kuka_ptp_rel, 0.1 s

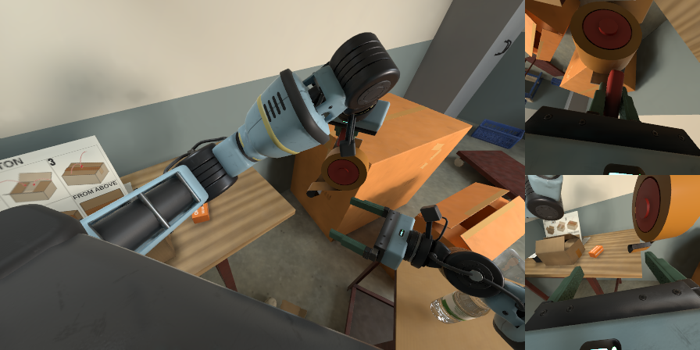R joints 50 57 -61 122 -75 15 -45, 420 -82 224, 37 91 -18, 93 -37 0, 110. L joints 85 -1 -49 89 31 -106 47, 556 -38 369, 61 -12 -78, 20 98 1, 22. Torso joints 502. Base. Camera 113 26 611, 68 23 -69, 32 -95 0

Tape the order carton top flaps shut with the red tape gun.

L: PTP_REL {A1 0.27, A2 -1.52, A3 0.29, A4 -0.11, A5 -2.03, A6 -0.02, A7 3.55}
L: GRIP(12.3)
